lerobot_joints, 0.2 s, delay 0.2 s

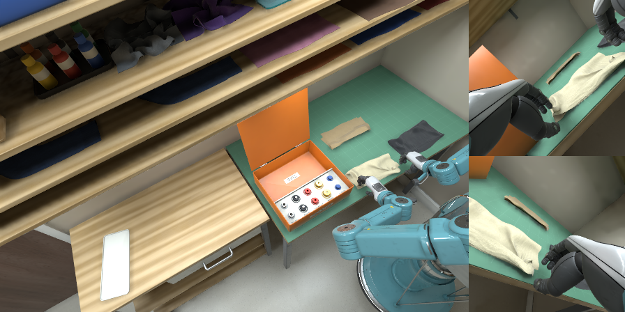R joints 44 25 -96 112 -8 -102 110, 369 -99 40, 17 -6 -98, 93 -33 18, 32, tips 15 23 124, 21 70 125, 4 70 125. L joints 45 40 -102 117 -26 -76 100, 380 116 43, 34 -4 -94, -93 11 -34, 31, tips 15 -24 124, 21 -70 126, 4 -70 125. Torso joints 367. Base. Camera 115 719 1178, 54 -14 -83, -47 -87 -16
{"right_j1.pos": 43.8, "right_j2.pos": 25.1, "right_j3.pos": -95.7, "right_j4.pos": 112.1, "right_j5.pos": -7.8, "right_j6.pos": -101.9, "right_j7.pos": 109.5, "right_grip.pos": 33, "right_thumb_x.pos": 15.1, "right_thumb_y.pos": 23.3, "right_thumb_z.pos": 124.1, "right_index_x.pos": 20.9, "right_index_y.pos": 69.9, "right_index_z.pos": 125.4, "right_middle_x.pos": 3.7, "right_middle_y.pos": 70.2, "right_middle_z.pos": 124.9, "left_j1.pos": 45.0, "left_j2.pos": 39.6, "left_j3.pos": -102.4, "left_j4.pos": 117.1, "left_j5.pos": -25.7, "left_j6.pos": -76.3, "left_j7.pos": 100.5, "left_grip.pos": 32, "left_thumb_x.pos": 15.0, "left_thumb_y.pos": -23.7, "left_thumb_z.pos": 124.2, "left_index_x.pos": 21.5, "left_index_y.pos": -69.6, "left_index_z.pos": 125.7, "left_middle_x.pos": 3.9, "left_middle_y.pos": -69.7, "left_middle_z.pos": 125.3, "t1.pos": 367.2, "forward.pos": 0.0, "left.pos": 0.0, "turn_left.pos": 0.0}

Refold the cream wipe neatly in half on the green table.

{"right_j1.pos": 49.2, "right_j2.pos": 31.2, "right_j3.pos": -94.7, "right_j4.pos": 119.5, "right_j5.pos": -0.2, "right_j6.pos": -95.8, "right_j7.pos": 102.4, "right_grip.pos": 34, "right_thumb_x.pos": 14.9, "right_thumb_y.pos": 23.3, "right_thumb_z.pos": 124.6, "right_index_x.pos": 21.1, "right_index_y.pos": 69.9, "right_index_z.pos": 125.4, "right_middle_x.pos": 3.9, "right_middle_y.pos": 70.0, "right_middle_z.pos": 125.5, "left_j1.pos": 49.2, "left_j2.pos": 40.1, "left_j3.pos": -97.9, "left_j4.pos": 122.3, "left_j5.pos": -10.2, "left_j6.pos": -79.6, "left_j7.pos": 94.4, "left_grip.pos": 33, "left_thumb_x.pos": 14.8, "left_thumb_y.pos": -23.4, "left_thumb_z.pos": 125.0, "left_index_x.pos": 21.5, "left_index_y.pos": -69.5, "left_index_z.pos": 125.7, "left_middle_x.pos": 4.2, "left_middle_y.pos": -69.1, "left_middle_z.pos": 125.4, "t1.pos": 366.9, "forward.pos": -0.2, "left.pos": 0.0, "turn_left.pos": 0.0}
